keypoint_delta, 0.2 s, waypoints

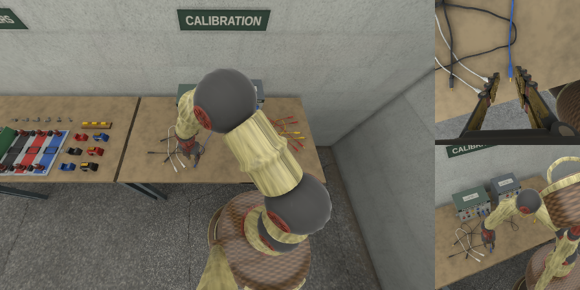R -134 848 362, 0 100 0, 95 0 -31, 34. Base. Camera 925, 0 88 47, 100 0 0

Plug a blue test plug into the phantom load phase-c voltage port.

R506526502513499495488499503 B500500500
